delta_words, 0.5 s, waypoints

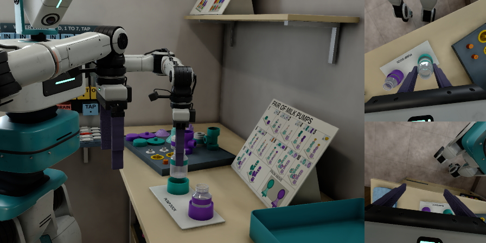R -155 302 861, 0 100 0, -35 0 94, 128. L 4 414 1151, 0 100 0, -4 0 100, 51. Base. Camera 529, 1 25 97, 100 -3 0

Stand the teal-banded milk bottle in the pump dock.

R right 0 L down 22 away 1 tipaway 0 close 7
